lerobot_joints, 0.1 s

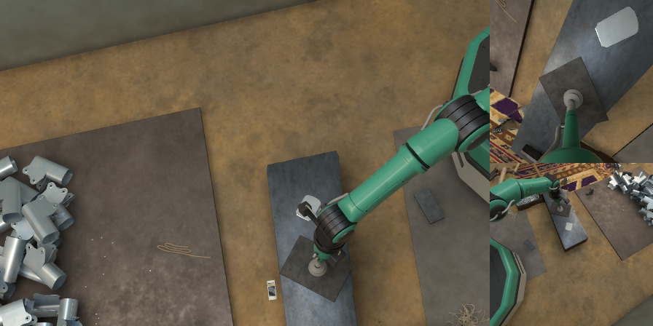R joints -22 83 -2 35 -1 51 -97, 686 249 95, 20 8 -98, -85 -49 -22, 0. Torso joints 15. Camera 714 606 1598, 6 -41 -91, -98 16 -14
{"j1.pos": -22.0, "j2.pos": 83.2, "j3.pos": -1.6, "j4.pos": 34.6, "j5.pos": -0.7, "j6.pos": 51.4, "j7.pos": -97.3, "grip.pos": 0, "t1.pos": 15.1}

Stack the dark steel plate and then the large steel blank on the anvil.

{"j1.pos": -22.0, "j2.pos": 82.8, "j3.pos": -1.3, "j4.pos": 35.0, "j5.pos": -0.7, "j6.pos": 50.7, "j7.pos": -97.3, "grip.pos": 0, "t1.pos": 15.2}
